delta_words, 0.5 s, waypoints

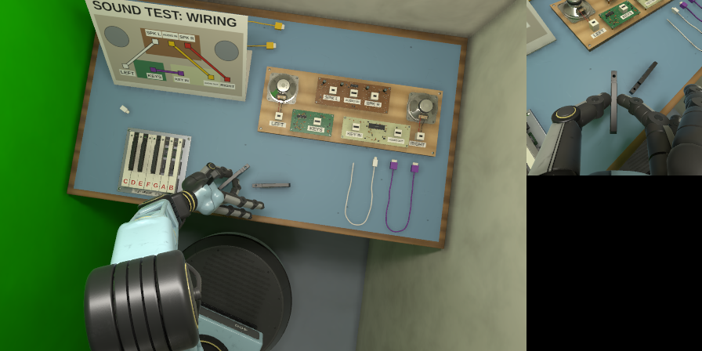R -102 1119 65, 52 78 35, 62 -7 -78, 8, tips 0 -17 176, 30 116 163, 0 14 178, -30 115 166. Base. Camera 1205, -1 100 7, 100 1 0

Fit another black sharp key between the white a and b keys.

R left 134 away 45 ccw 30 close 8t500501500i500500500m500498500r500505496 B500500500
